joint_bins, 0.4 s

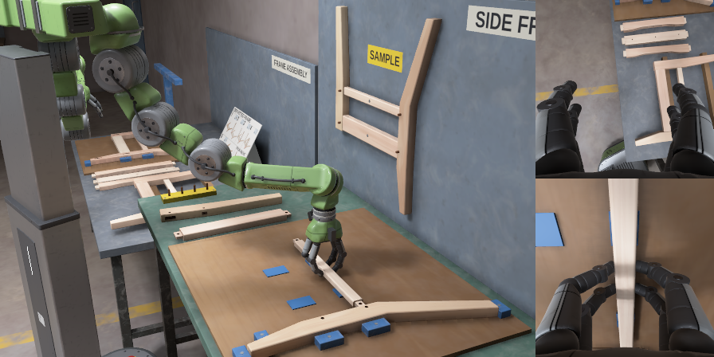R joints 54 29 16 44 146 107 111, 396 -623 852, 0 0 -100, 94 -33 0, 21, tips 19 -17 145, 18 19 146, -18 19 146, -18 -18 146. L joints 63 18 16 98 134 128 -137, 329 688 1063, 22 43 -88, 89 -46 0, 126, tips 18 74 147, 18 -74 147, -18 -74 147, -18 74 147. Torso joints 803. Base. Camera -618 -1588 1646, 61 71 -36, 75 -66 -3

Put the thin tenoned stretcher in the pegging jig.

131 135 124 122 130 124 127 12 128 128 128 128 128 128 128 128 128 128 128 128 128 128 128 128 128 128 128 255 128 128 128 128 128 128 128 128 128 128 128 128 128 128 128 128
